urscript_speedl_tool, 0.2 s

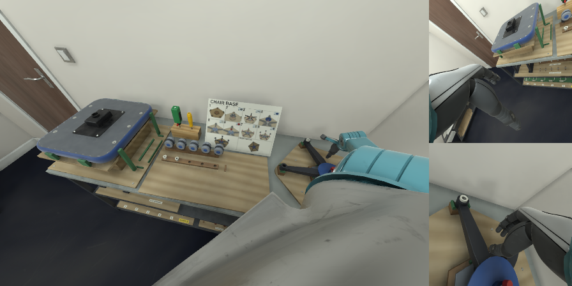R 620 609 469, 0 100 1, 78 0 63, 32, tips 15 23 125, 22 70 125, 4 70 125. L -538 371 -37, 0 100 0, 56 0 -83, 96, tips 15 12 123, 21 -106 124, 4 -106 125. Base. Head -34 48. Camera 720, 0 74 67, 100 0 0

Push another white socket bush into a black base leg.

speedl(in_tool([0.003, 0.000, 0.001, 0.00, 0.00, 0.00]), a=5) # right
rq_move(170) # right
set_thumb([0.000, 0.000, 0.000]) # right
set_index([0.000, 0.000, 0.000]) # right
set_middle([0.000, 0.000, 0.000]) # right
speedl(in_tool([0.000, 0.000, 0.000, 0.00, 0.00, 0.00]), a=5) # left
rq_move(0) # left
set_thumb([0.000, 0.000, 0.000]) # left
set_index([0.000, 0.000, 0.000]) # left
set_middle([0.000, 0.000, 0.000]) # left
set_base([0.169, 0.248, 0.01])
set_head([0.00, 0.00])
